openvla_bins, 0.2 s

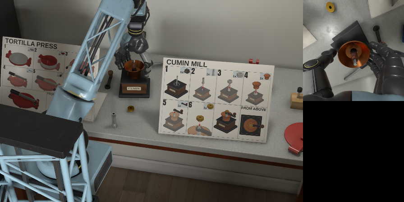R -74 -145 1938, -5 74 67, -79 -43 43, 91, tips 0 -63 176, 30 53 178, 0 51 178, -30 51 178. Camera 1237, 0 -77 -63

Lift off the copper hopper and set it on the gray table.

128 135 133 128 128 128 121 128 133 128 128 122 128 128 122 128 128 122 128
